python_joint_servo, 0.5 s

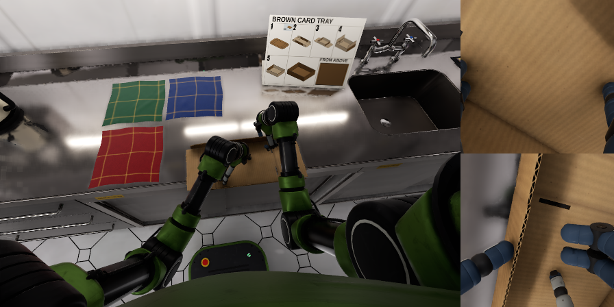R joints 2 7 108 12 -84 161, 531 -218 39, -11 -4 -99, -93 -34 12, 39, tips 0 -28 129, 12 28 131, -12 28 130. L joints -38 5 105 12 -73 163, 439 -85 17, -1 1 -100, 56 -83 -1, 126, tips 0 75 146, 12 -74 147, -12 -74 146. Torso joints 686. Base. Camera 97 -9 773, 48 -7 -88, -15 -99 0
right.servo_j([0.028, 0.120, 1.886, 0.201, -1.460, 2.802])
right.gripper.move(0.039)
right.move_thumb(0.000, -0.028, 0.129)
right.move_index(0.012, 0.028, 0.131)
right.move_middle(-0.012, 0.028, 0.130)
left.servo_j([-0.661, 0.090, 1.835, 0.208, -1.268, 2.839])
left.gripper.move(0.126)
left.move_thumb(0.000, 0.075, 0.146)
left.move_index(0.012, -0.074, 0.147)
left.move_middle(-0.012, -0.074, 0.146)
torso.move(0.686)
base.move(0.000, 0.000, 0.000)

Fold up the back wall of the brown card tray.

right.servo_j([0.045, 0.038, 1.949, 0.238, -1.388, 2.773])
right.gripper.move(0.024)
right.move_thumb(0.000, -0.023, 0.127)
left.servo_j([-0.664, 0.103, 1.801, 0.191, -1.279, 2.850])
left.move_thumb(0.000, 0.074, 0.146)
left.move_middle(-0.012, -0.074, 0.147)
